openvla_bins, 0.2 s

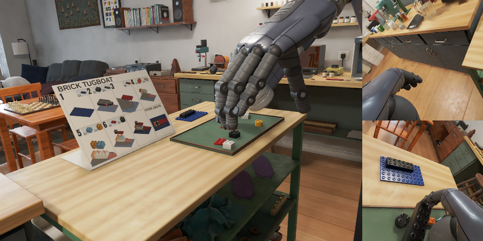R 191 -74 1276, 5 96 28, -32 -25 91, 91, tips 15 -5 124, 24 101 125, 6 101 125, -10 42 56, -22 42 51. L 111 -13 374, 6 96 29, 96 -13 23, 96, tips 15 12 123, 21 -106 124, 4 -106 125, -13 -107 122, -28 -104 102. Base. Camera 396, -6 -96 -29

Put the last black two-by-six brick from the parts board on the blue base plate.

114 123 138 129 154 136 203 128 128 128 128 128 128 128 128 128 128 128 128 128 128 128 128 128 128 128 128 128 255 128 128 128 128 128 128 128 128 128 128 128 128 128 128 128 128 128 128
